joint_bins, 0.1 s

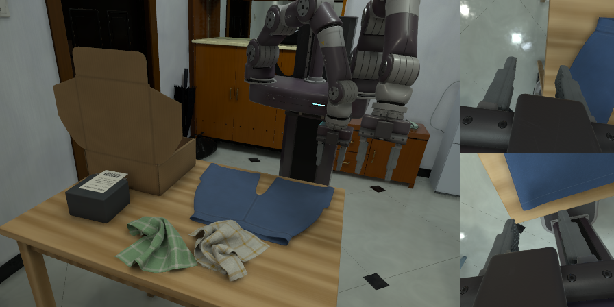R joints -55 41 23 87 0 30 56, 305 160 101, 0 0 -100, -1 -100 0, 52. L joints 13 29 19 94 9 24 -22, 522 284 201, 26 0 -96, -2 -100 0, 52. Torso joints 743. Base. Camera 1231 273 510, -82 -41 -41, -46 89 4

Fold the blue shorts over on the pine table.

128 130 128 127 128 127 128 141 128 128 128 128 128 128 128 141 128 128 128 128
